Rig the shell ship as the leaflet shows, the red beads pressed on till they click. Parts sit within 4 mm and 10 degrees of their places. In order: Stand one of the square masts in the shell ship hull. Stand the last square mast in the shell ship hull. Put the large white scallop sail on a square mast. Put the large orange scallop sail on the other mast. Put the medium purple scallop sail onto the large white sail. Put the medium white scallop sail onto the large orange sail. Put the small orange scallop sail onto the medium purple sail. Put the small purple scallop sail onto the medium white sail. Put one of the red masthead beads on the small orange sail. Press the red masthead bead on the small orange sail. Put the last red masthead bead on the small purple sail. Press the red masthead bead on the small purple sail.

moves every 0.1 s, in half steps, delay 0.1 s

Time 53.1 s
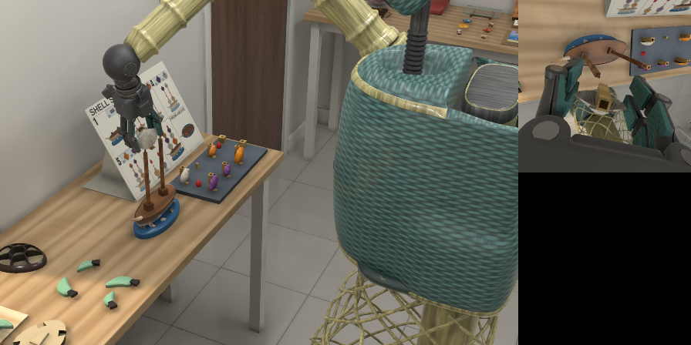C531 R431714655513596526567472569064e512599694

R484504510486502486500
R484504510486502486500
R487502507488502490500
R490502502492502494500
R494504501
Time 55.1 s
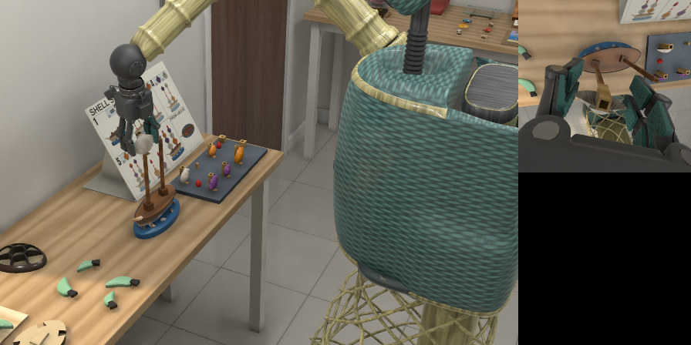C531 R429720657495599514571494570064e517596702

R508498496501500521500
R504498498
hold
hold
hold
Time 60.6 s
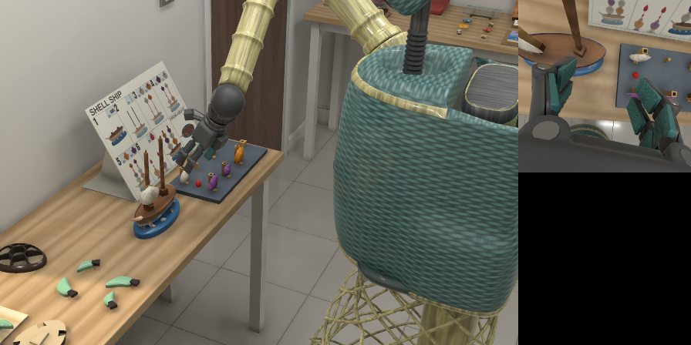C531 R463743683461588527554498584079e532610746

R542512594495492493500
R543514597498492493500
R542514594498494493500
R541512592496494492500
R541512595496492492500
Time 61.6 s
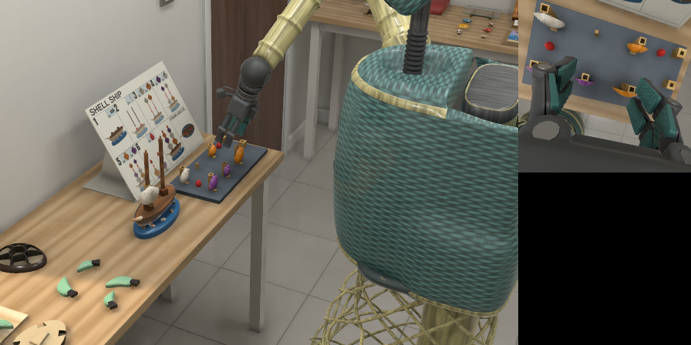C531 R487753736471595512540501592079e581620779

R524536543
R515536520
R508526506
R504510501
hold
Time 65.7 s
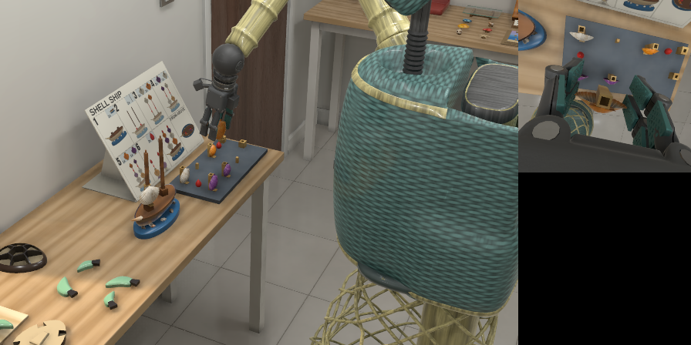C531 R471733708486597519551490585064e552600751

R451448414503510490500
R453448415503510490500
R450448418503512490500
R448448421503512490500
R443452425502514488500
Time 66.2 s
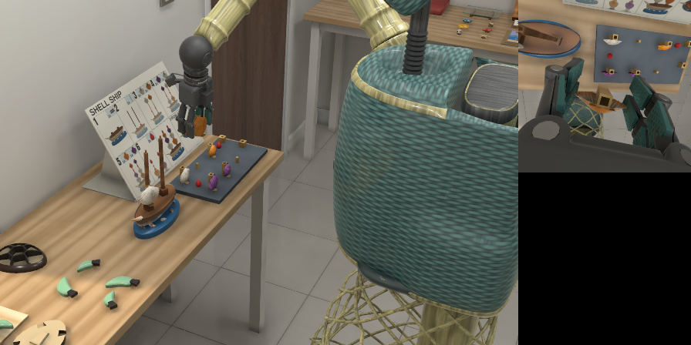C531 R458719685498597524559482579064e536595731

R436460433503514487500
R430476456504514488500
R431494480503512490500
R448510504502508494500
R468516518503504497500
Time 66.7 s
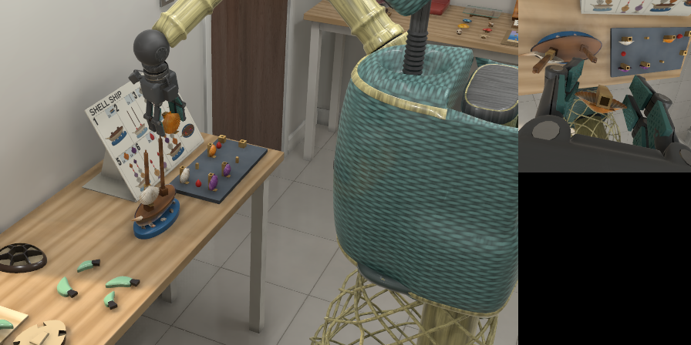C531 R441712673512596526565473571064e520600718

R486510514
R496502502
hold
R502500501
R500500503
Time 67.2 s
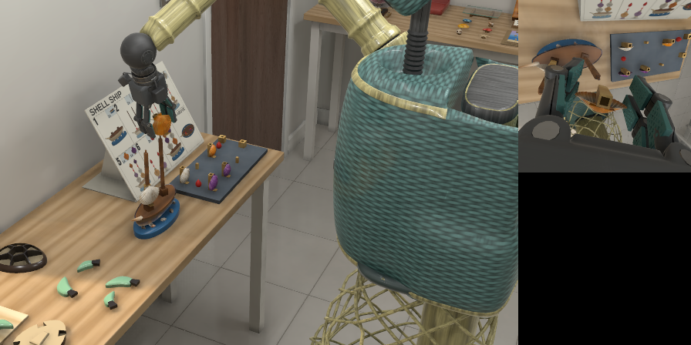C531 R438714675513596527566472570064e519601718

R493500505495502496500
R485502506492502494500
R481502508492502494500
R484502507494500495500
R493504502
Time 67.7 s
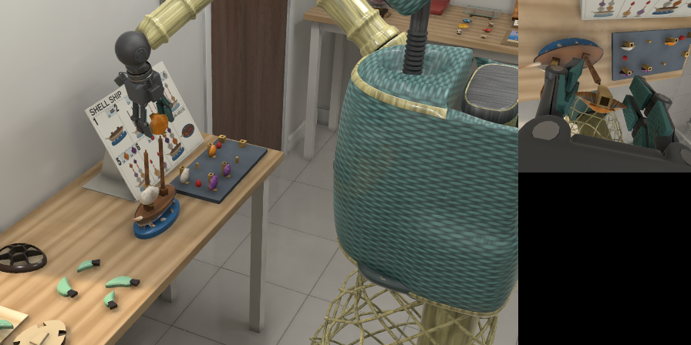C531 R434715676517596521565473571064e517606721

R499508502
R500508500
R500508500
R500506500
R498506499
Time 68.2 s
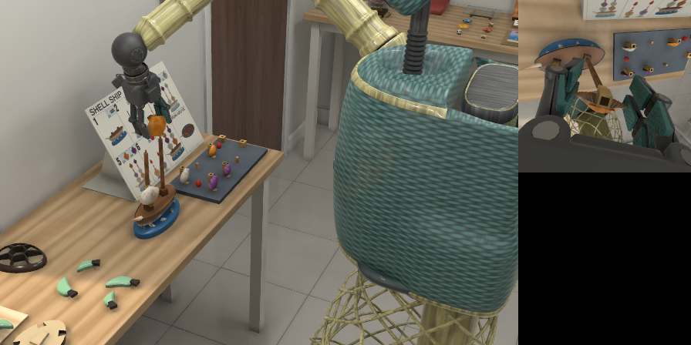C531 R434717677517596521565473571064e516607721

R498508499
R498508499
R498506499
R500504500499502504500
R506504499500502516500
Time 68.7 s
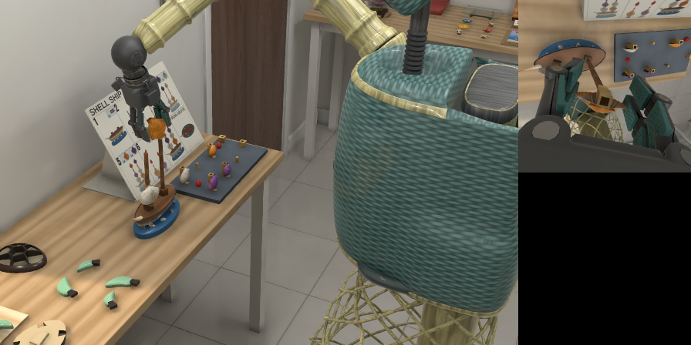C531 R434719676517596521565473571064e515608721

R510502500501500527500
R514498499501498534500
R514498499499500536500
R514500499499500536500
R513502497501500534500
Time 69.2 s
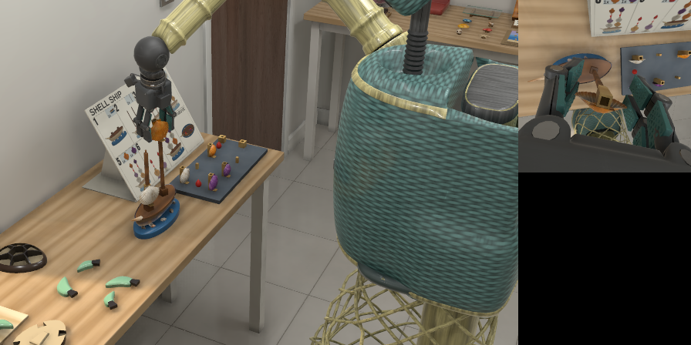C531 R436719677490597521571492570064e526597722

R508500496501500521500
R503498497
hold
hold
hold
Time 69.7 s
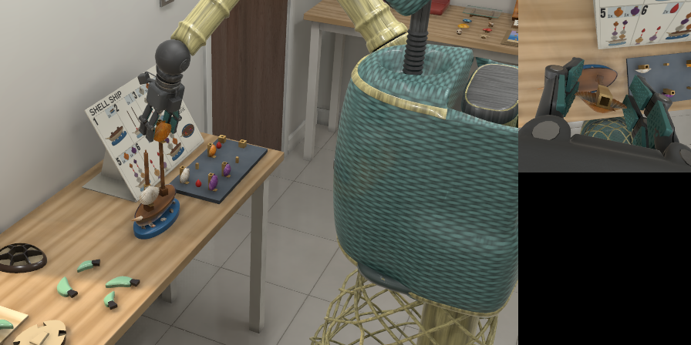C531 R438720676478595521571500570064e530593721

hold
hold
R503498500
R503498500
hold
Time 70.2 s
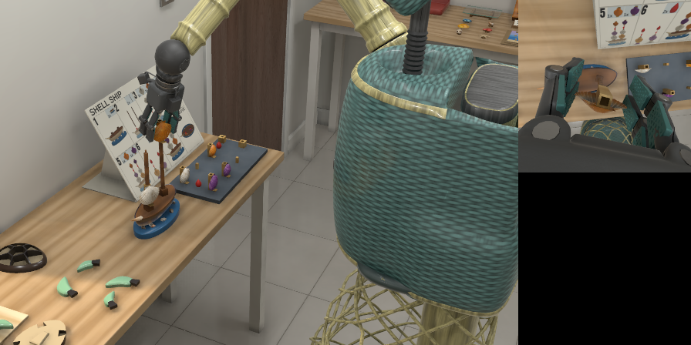C531 R438719676478595521571500570064e530593721

hold
hold
R500518500
R499536502
R499548502502500501500
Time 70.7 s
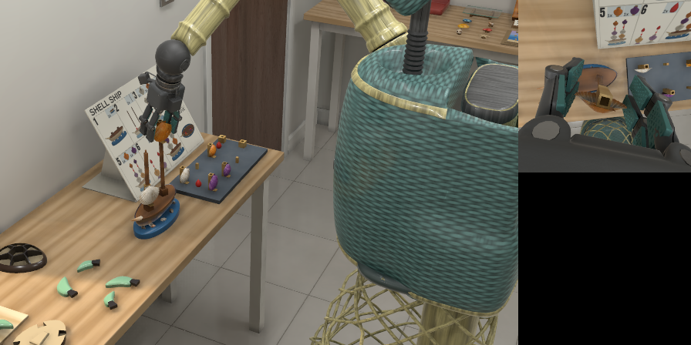C531 R438722676478595521571500570064e528595720

R500550500505500507500
R503550497514500514500
R502546494520500519500
R502546494524500522500
R503546497525500523500
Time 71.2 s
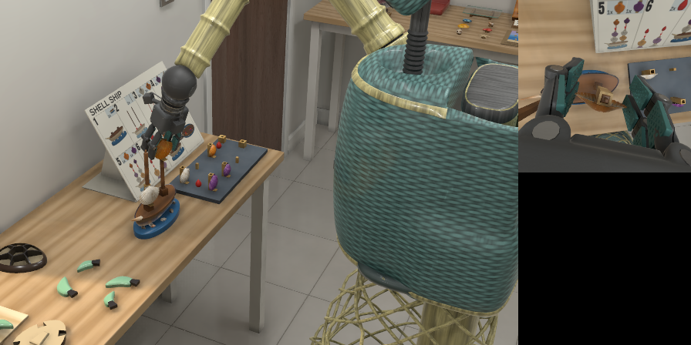C531 R438737676466588534571500570064e520593700

R504546498525500523500
R504546498524500522500e455526419
R503544497517500517500e453542475
R501544498510500510500e458544494
R500542500e469536500
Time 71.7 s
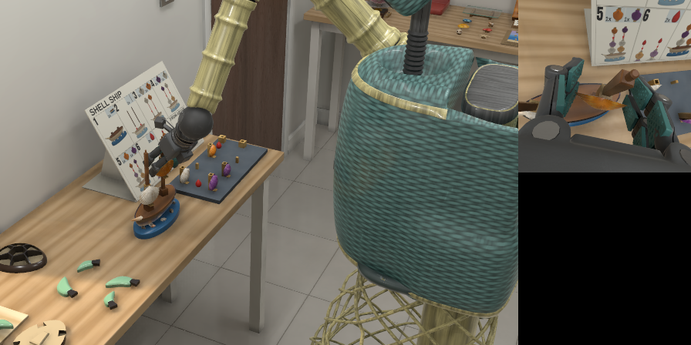C531 R439748676453574547571500571064e509599684

R500536497498500499500
R500528497e482524519
R500520500e486522527
R502510501e492514522
R502502501e500504510
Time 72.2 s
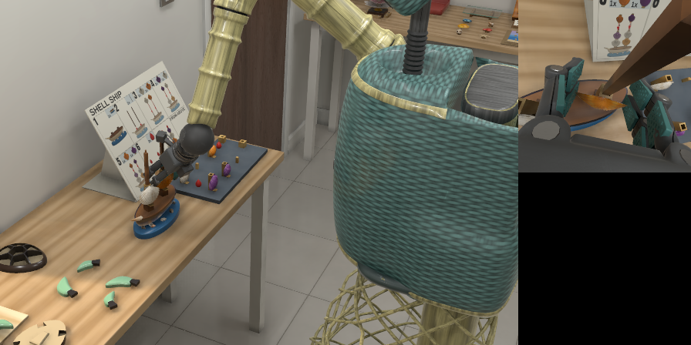C531 R438756676453574547571500570064e504606688

hold
hold
R500502500498500499510
hold
R500500500
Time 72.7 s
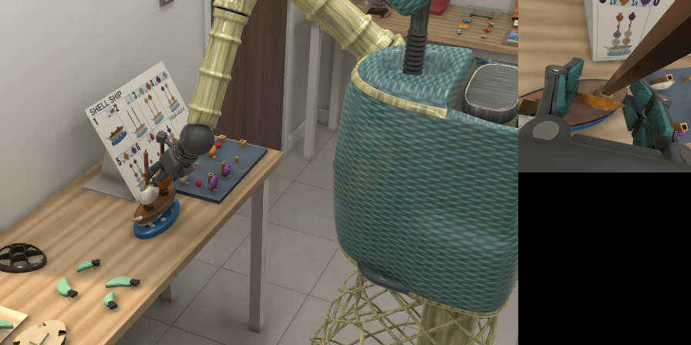C531 R438756676453575547571501570074e504606689

hold
R501494498
R507480495500498497500
R510460490498494496500
R520438485495492493500
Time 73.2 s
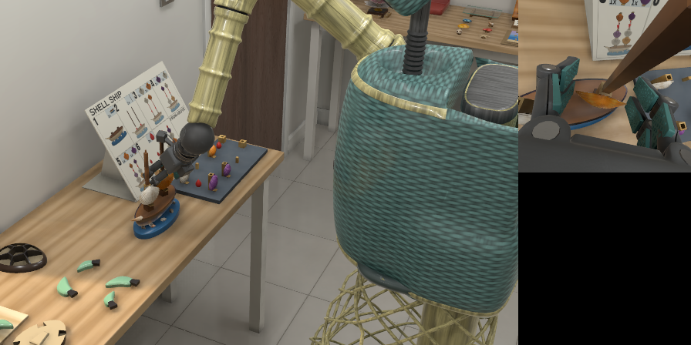C531 R440752675453576545569500572074e508602690

R527424483493488489500
R537424486490486487500
R546436491490486487500e574444539
R553462502492486488500e560460541
R557492513492486488495e542480547
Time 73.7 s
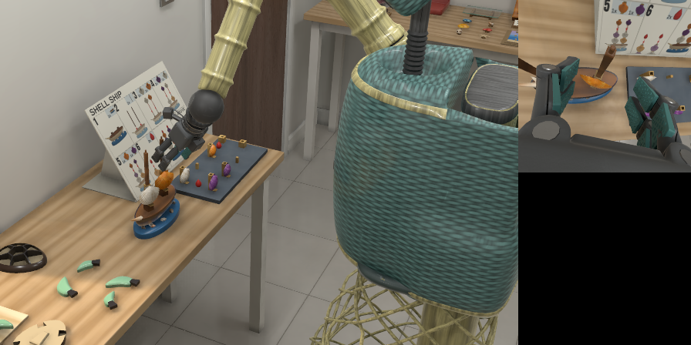C531 R449735672456583535561499579074e526587699

R563524528492488488500e526500557
R565546540492488488500e517514565
R562554553491486485500
R558554565491484485500
R546552573491484485500
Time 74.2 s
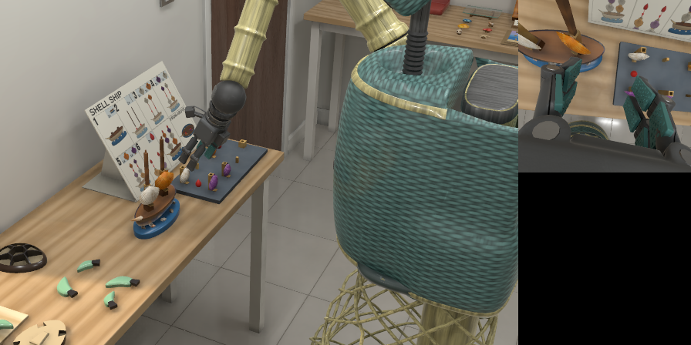C531 R465744683463590523550498587069e531591718

R533548576491486485500
R524548566492488488500
R516546549495490491500
R510542532497494495500
R504534514
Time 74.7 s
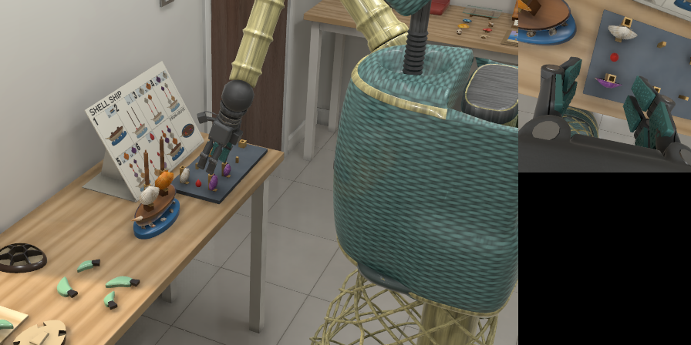C531 R473759700471595512539500592069e533599734

R502520504
hold
hold
hold
R493518502500502497500e481510495
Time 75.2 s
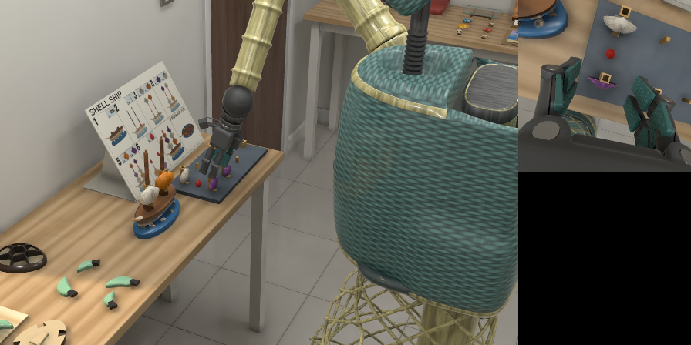C531 R473761701471595512539500592069e532602736

R487538507e467528502
R484548507e466542513
R487546507e472546518
R491538505e476540517
R492528504
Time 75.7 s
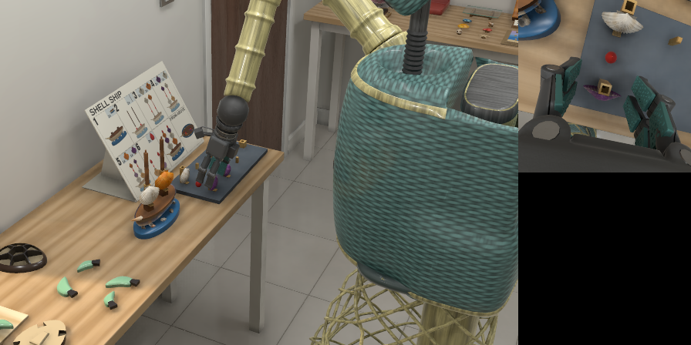C531 R470771703472595512540500592069e524611738

R494514501
hold
hold
R501498498502500501476
hold
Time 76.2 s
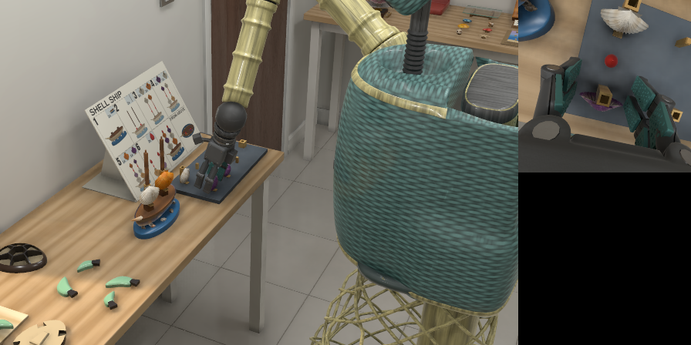C531 R469774703472595512540500592068e523614740

R500500500
hold
R500498500
R500482500
R500464500
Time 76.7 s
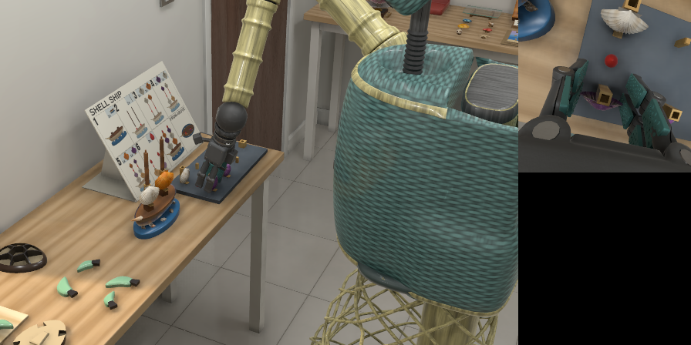C531 R469774703472595513540500592054e524612739

R500450497
R498444490500502497500
R491434472501504496500
R484424453501504496500
R478424435502506494500
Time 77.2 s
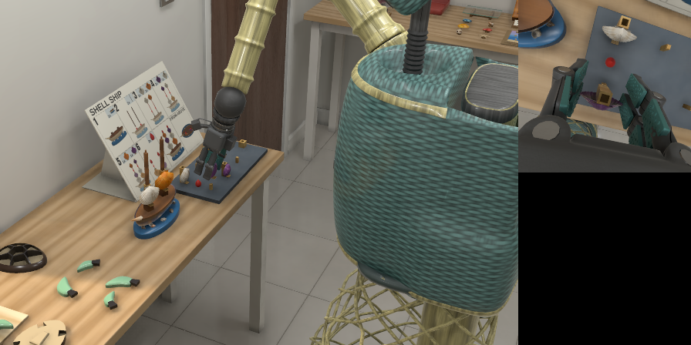C531 R468758699473596513541499591054e529596725

R473430426502510491500
R469438421503510490500
R469442418502508491500
R467442417501508493500
R465440420502510491500
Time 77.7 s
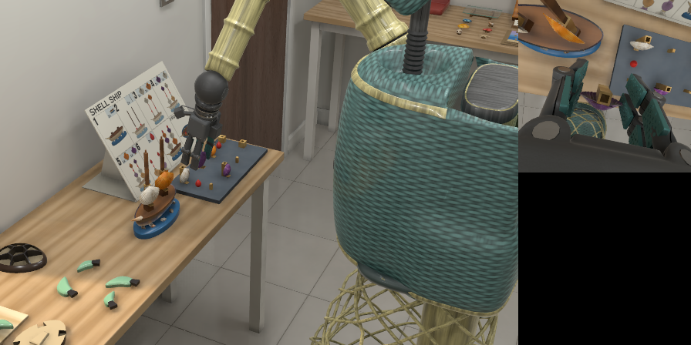C531 R460740678482597518548493587054e529589712

R461440422502510491500
R457440423502510491500
R453438428503510490500
R451438434503512490500
R444444449504514488500
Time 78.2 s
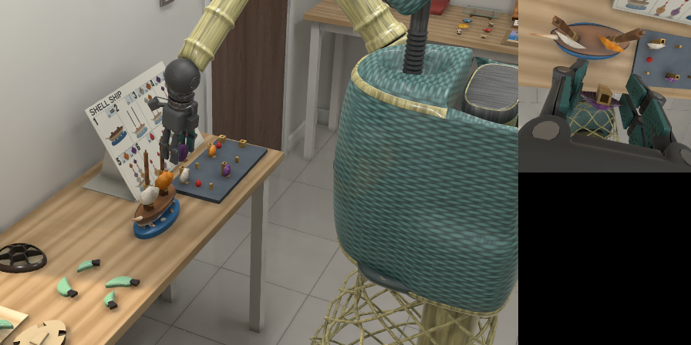C531 R449723657493597522556486582054e524590703

R437454467506514487500
R438470491504516485500
R447488511504516485500
R459500526504514488500
R470504524504510493500
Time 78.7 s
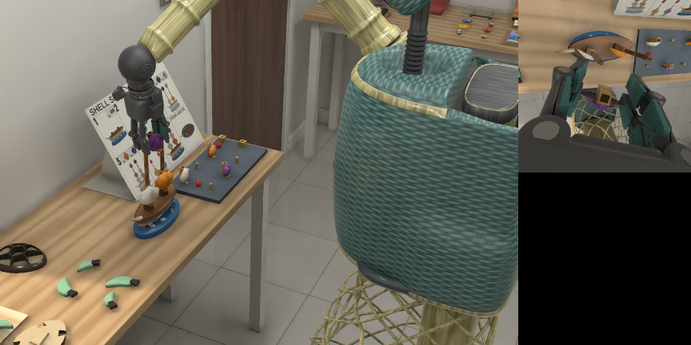C531 R434714652509596526564474572054e513598697

R486502514503506497500
R496502505
hold
hold
hold
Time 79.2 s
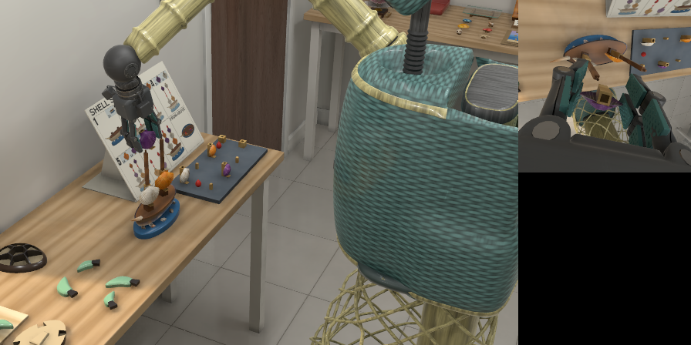C531 R431715655513596527566472570054e512600697

hold
R500500503
hold
hold
hold
R492500501497500495500
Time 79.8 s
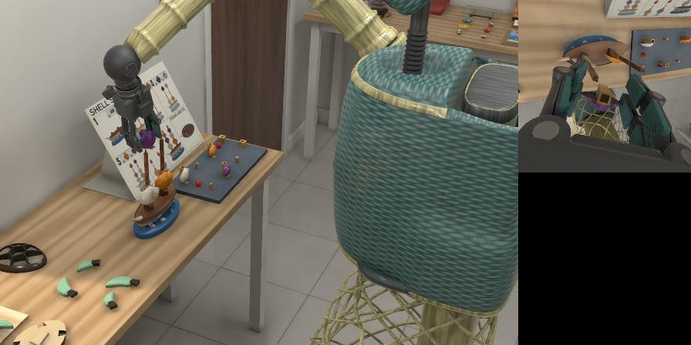C531 R431715655513596527566472570054e512600697

R483500502494502492500
R482500503494502492500
R487500503494500495500
R494502501497500497500
R498506499
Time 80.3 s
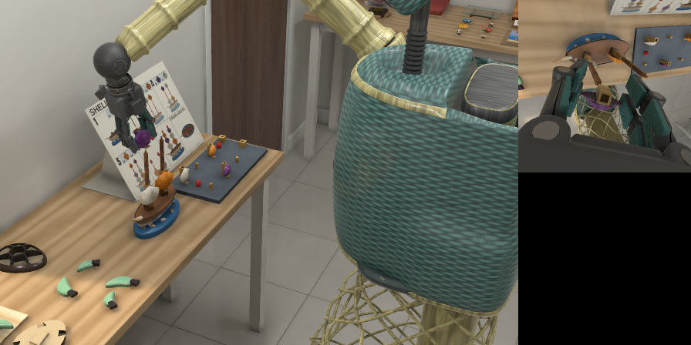C531 R428715656518596521565472570054e508605700

R500510497
R498510499
R500508500
R500508500
R497508500
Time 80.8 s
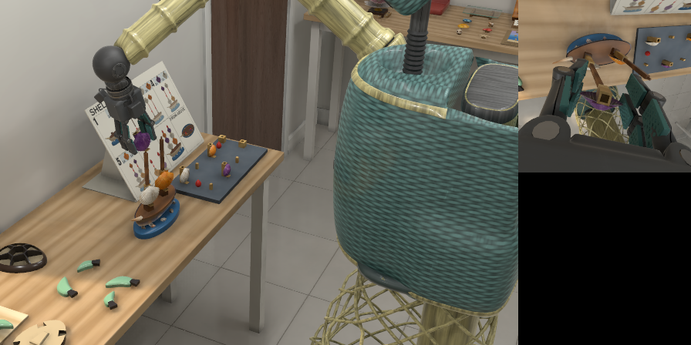C531 R427718656518596522565472570054e507606700

R497506500
R500506500
R503506500501500506500
R506504499500500516500
R508500499500500528500
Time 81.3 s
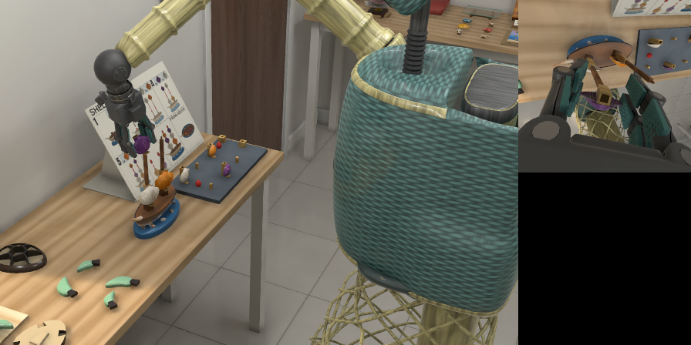C531 R427720656513597522567475570054e508604700

R511498499501500534500
R513498497499500536500e549444484
R513500497499500536500
R513502497501500534500
R510500498501500521500
